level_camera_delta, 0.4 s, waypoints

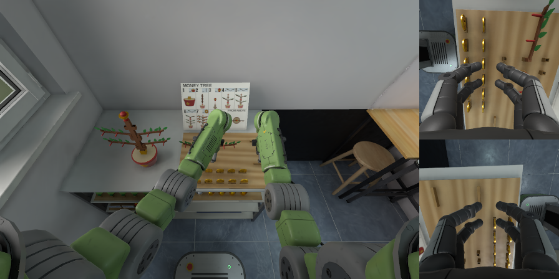R 260 731 465, 17 99 0, 0 0 -100, 24, tips 18 -20 147, 18 20 147, -18 20 147, -18 -20 147. L -9 730 467, -18 98 0, 0 0 100, 25, tips 18 20 146, 18 -21 146, -18 -20 147, -18 19 146. Base. Head 0 52. Camera 881, 0 79 61, 100 0 0

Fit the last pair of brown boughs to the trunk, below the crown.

R497501503500500500501m500500500 L497502503500500500499t500500500i500500501r500501500 B558554498 E498501
